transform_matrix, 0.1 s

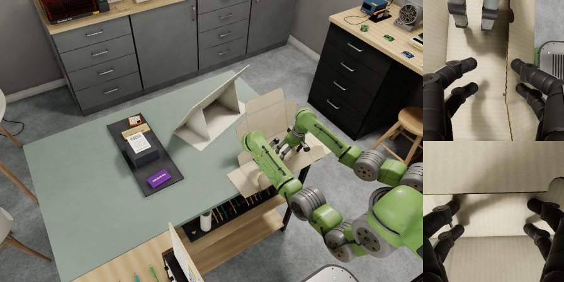R 637 -53 880, 15 1 -99, -1 100 1, 83, tips 18 -49 146, 18 50 146, -18 50 147, -18 -50 147. L 602 87 914, 0 -50 -87, -100 -3 2, 41, tips 19 29 147, 18 -29 147, -18 -29 147, -18 40 147. Base. Camera -27 791 2075, 57 -35 -75, -51 -86 1
right matrix: -0.988 -0.013 0.151 0.637 -0.011 1.000 0.014 -0.053 -0.151 0.012 -0.988 0.880; gripper: 0.083; thumb: 0.018 -0.049 0.146; index: 0.018 0.050 0.146; middle: -0.018 0.050 0.147; ring: -0.018 -0.050 0.147
left matrix: 0.031 -1.000 0.000 0.602 -0.867 -0.027 -0.497 0.087 0.497 0.015 -0.868 0.914; gripper: 0.041; thumb: 0.019 0.029 0.147; index: 0.018 -0.029 0.147; middle: -0.018 -0.029 0.147; ring: -0.018 0.040 0.147
base: 0.000 0.000 0.000

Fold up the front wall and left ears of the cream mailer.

right matrix: -0.989 -0.020 0.146 0.635 -0.019 1.000 0.002 -0.054 -0.146 -0.001 -0.989 0.859; gripper: 0.088; thumb: 0.018 -0.051 0.147; index: 0.018 0.054 0.148
left matrix: -0.022 -0.999 0.030 0.589 -0.865 0.004 -0.502 0.083 0.502 -0.037 -0.864 0.918; gripper: 0.043; thumb: 0.019 0.030 0.147; index: 0.018 -0.030 0.147; ring: -0.018 0.021 0.145
